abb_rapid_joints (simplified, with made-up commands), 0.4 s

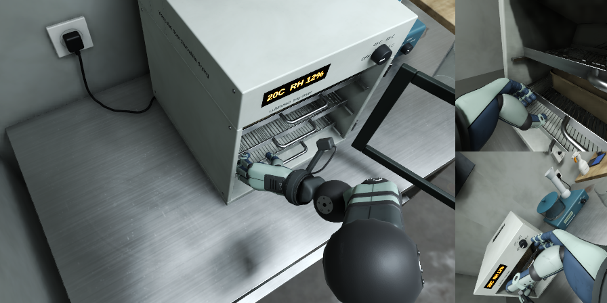R joints 151 89 85 142 64 6 65, 422 -245 416, 62 78 3, 72 -56 -41, 81, tips 13 -10 103, 18 89 104, 3 90 105, -11 90 102. L joints 122 -17 44 91 69 22 102, 597 4 143, 73 -35 -58, -43 -90 1, 34, tips 13 -15 104, 16 -59 104, 3 -63 106, -11 -64 102. Torso joints 771. Camera 315 295 787, 43 -32 -85, -52 -85 6
T_ROB_R: MoveAbsJ [150.6,89.0,84.6,141.8,63.9,5.6,65.1], v10, fine, tool0;
T_ROB_R: g_MoveTo 80.6;
T_ROB_R: Set_thumb [12.5,-10.3,103.3];
T_ROB_R: Set_index [17.8,89.0,104.3];
T_ROB_R: Set_middle [3.3,89.6,105.3];
T_ROB_R: Set_ring [-10.6,89.9,102.2];
T_ROB_L: MoveAbsJ [121.9,-16.7,44.4,90.9,69.2,21.8,101.9], v10, fine, tool0;
T_ROB_L: g_MoveTo 33.7;
T_ROB_L: Set_thumb [12.7,-14.9,104.3];
T_ROB_L: Set_index [16.0,-59.0,104.4];
T_ROB_L: Set_middle [3.2,-63.4,105.6];
T_ROB_L: Set_ring [-10.7,-64.1,102.2];
Set_torso [771.0];

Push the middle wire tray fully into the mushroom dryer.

T_ROB_R: MoveAbsJ [150.3,88.8,84.3,141.5,63.5,5.9,64.8], v10, fine, tool0;
T_ROB_L: MoveAbsJ [122.2,-16.6,44.6,92.0,69.2,22.6,102.5], v20, fine, tool0;
T_ROB_L: g_MoveTo 51.5;
T_ROB_L: Set_thumb [12.7,-9.9,104.3];
T_ROB_L: Set_index [23.0,-85.4,104.4];
T_ROB_L: Set_middle [3.2,-68.4,105.6];
T_ROB_L: Set_ring [-10.7,-69.1,102.2];
